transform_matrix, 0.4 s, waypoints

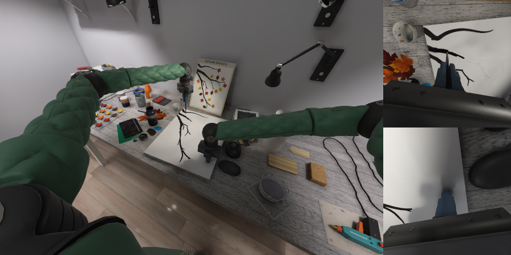R 576 102 789, 0 0 -100, -6 -100 0, 0. L 918 375 918, -2 0 -100, -37 -93 1, 7. Base. Head 21 41. Camera 144 33 1404, 70 27 -66, 35 -93 0
right matrix: 0.998 -0.061 -0.001 0.576 -0.061 -0.998 0.004 0.102 -0.001 -0.004 -1.000 0.789; gripper: 0.000
left matrix: 0.928 -0.371 -0.016 0.918 -0.371 -0.928 0.000 0.375 -0.015 0.006 -1.000 0.918; gripper: 0.007
base: 0.000 0.000 0.000
head: 0.363 0.710

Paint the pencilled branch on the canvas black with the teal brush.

right matrix: 0.998 -0.060 0.001 0.576 -0.060 -0.998 0.002 0.103 0.001 -0.002 -1.000 0.786
left matrix: 0.928 -0.371 -0.009 0.924 -0.371 -0.928 0.003 0.371 -0.009 0.001 -1.000 0.910; gripper: 0.000
